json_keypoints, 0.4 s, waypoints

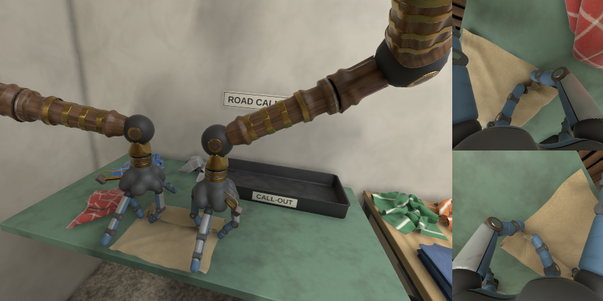R 467 -48 21, 0 0 -100, -1 100 0, 24, tips 0 -22 179, 145 0 158, 0 22 179, -145 0 159. L 467 176 20, -1 0 -100, 17 99 0, 23, tips 0 21 179, 145 0 159, 0 -22 179, -145 0 159. Base. Camera -42 -196 485, 90 22 -36, 26 -96 6
{"right": {"points": [467.4, -47.4, 140.8, 467.2, -69.5, 20.9, 466.7, -25.5, 20.8], "thumb": [0.0, -21.7, 178.7], "index": [145.3, 0.0, 157.7], "middle": [0.3, 21.9, 179.3], "ring": [-144.9, 0.1, 158.6]}, "left": {"points": [467.4, 176.5, 140.3, 470.4, 197.8, 20.2, 463.0, 155.0, 20.3], "thumb": [0.0, 21.4, 179.1], "index": [144.8, -0.1, 158.8], "middle": [0.2, -21.7, 178.6], "ring": [-144.7, 0.1, 158.8]}, "base": [0.0, 0.0, 0.000]}

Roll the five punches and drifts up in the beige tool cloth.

{"right": {"points": [463.4, -49.0, 144.6, 464.2, -70.7, 24.5, 463.7, -27.0, 24.6], "thumb": [0.0, -22.3, 178.6], "index": [145.7, 0.0, 157.3], "middle": [0.3, 21.7, 179.3], "ring": [-146.3, 0.1, 157.6]}, "left": {"points": [464.2, 177.9, 144.0, 467.2, 199.5, 23.9, 459.8, 156.2, 24.0], "index": [146.4, -0.2, 157.6], "middle": [0.5, -22.2, 179.3], "ring": [-146.7, 0.1, 156.8]}, "base": [0.0, 0.1, 0.000]}
